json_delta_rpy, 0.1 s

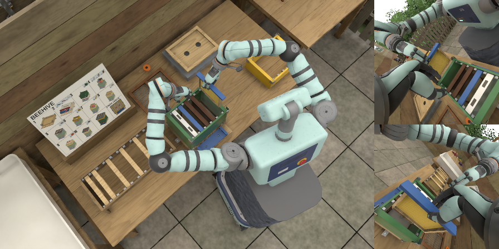R 435 155 370, 0 0 -100, -25 97 0, 17, tips 11 24 104, 17 53 105, 3 53 106. L 425 300 381, 0 0 -100, 0 100 0, 26, tips 12 -20 105, 18 -59 105, 3 -59 105. Base. Camera -130 537 1740, 30 -14 -94, -44 -90 -1

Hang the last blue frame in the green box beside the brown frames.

{"right": {"position": {"x": -1.7, "y": 1.3, "z": -9.6}, "grip": 0.03}}
